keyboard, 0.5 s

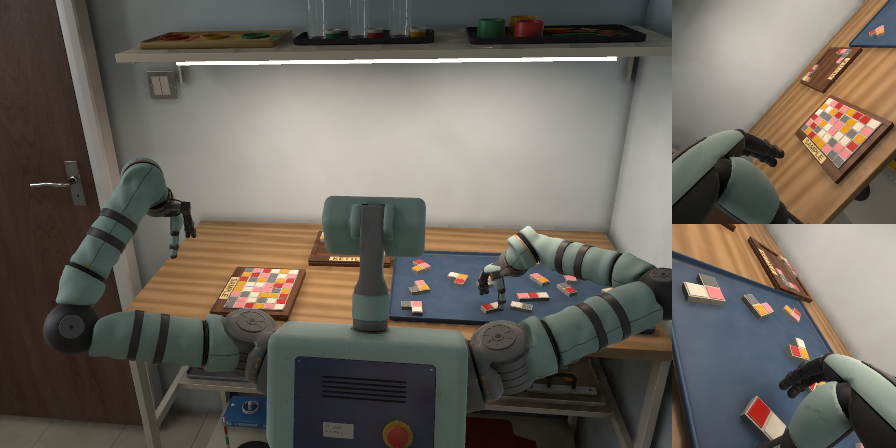R 346 761 1220, 1 100 0, -32 1 95, 62, tips 13 2 105, 18 77 106, 4 77 105. L -345 551 1136, 0 100 0, -15 0 -99, 81, tips 13 10 103, 18 -89 104, 3 -90 105. Base. Camera 1643, -1 41 91, 100 3 0

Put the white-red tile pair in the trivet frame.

R> d1 f4 w4 x28 thumb 0 8 0 index 0 -11 0 middle 0 -12 0
